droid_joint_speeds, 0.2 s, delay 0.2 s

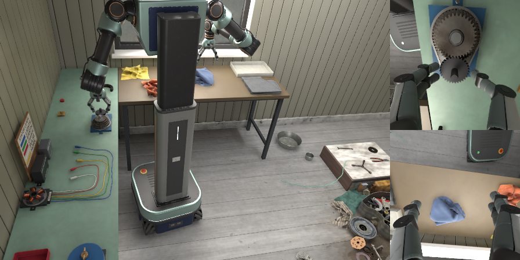R joints -13 52 122 51 -98 -65, 352 -379 271, 0 0 -100, 0 100 0, 126, tips 0 -75 146, 12 74 147, -12 74 147. L joints -34 27 109 23 -73 -92, 229 348 75, 0 0 -100, 18 98 0, 59, tips 0 38 146, 12 -37 147, -12 -38 146. Torso joints 821. Base. Camera -1330 449 1123, 71 -34 -61, -37 -93 8

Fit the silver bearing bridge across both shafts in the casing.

[0.00, 0.00, 0.00, 0.00, 0.00, 0.00, 0.00, 0.000, 0.000, 0.000, 0.000, 0.000, 0.000, 0.000, 0.000, 0.000, -0.03, 0.05, 0.05, 0.03, -0.01, 0.04, 0.50, 0.000, 0.000, 0.000, 0.000, 0.000, 0.000, 0.000, 0.000, 0.000, 0.000, 0.000, 0.000, 0.00]
